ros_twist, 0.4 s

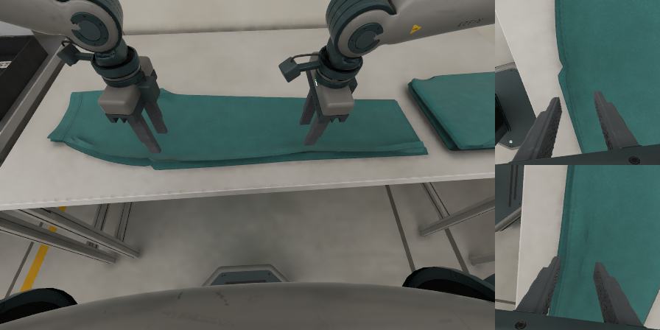R 471 -165 92, 13 0 -99, 99 3 13, 48. L 465 191 90, 0 0 -100, 99 -11 0, 48. Base. Head -3 57. Camera 125 -3 492, 54 -3 -84, -5 -100 0

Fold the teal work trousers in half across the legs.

right_twist: {linear: {x: 0.052, y: -0.053, z: 0.068}, angular: {x: -0.01, y: 0.13, z: 0.01}}
right_gripper: {position: 0.048}
left_twist: {linear: {x: 0.018, y: -0.031, z: 0.067}, angular: {x: 0.00, y: 0.00, z: -0.55}}
left_gripper: {position: 0.048}
cmd_vel: {linear: {x: 0.000, y: 0.000}, angular: {z: 0.000}}
head: {pan: 0.00, tilt: 0.00}
